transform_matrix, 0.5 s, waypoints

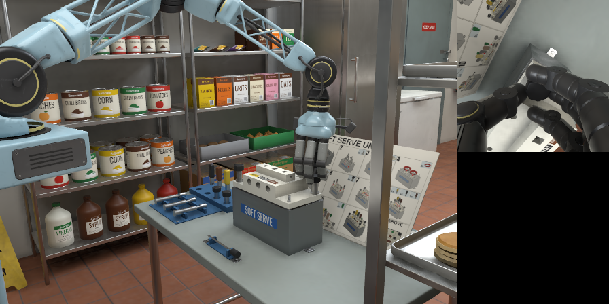R 722 -307 200, -6 3 -100, -95 -31 5, 24, tips 0 -19 175, 30 0 172, 0 29 180, -30 4 173. Base. Camera -203 -892 527, 69 68 -23, 70 -72 -3
matrix: 0.312 -0.948 -0.059 0.722 -0.949 -0.314 0.029 -0.307 -0.046 0.047 -0.998 0.200; gripper: 0.024; thumb: 0.000 -0.019 0.175; index: 0.030 0.000 0.172; middle: 0.000 0.029 0.180; ring: -0.030 0.004 0.173
base: 0.000 0.000 0.000

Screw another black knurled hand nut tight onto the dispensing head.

matrix: 0.299 -0.952 -0.056 0.720 -0.953 -0.301 0.026 -0.309 -0.041 0.046 -0.998 0.201; gripper: 0.036; thumb: 0.000 -0.027 0.175; index: 0.030 0.016 0.175; middle: 0.000 0.035 0.179; ring: -0.030 0.016 0.175
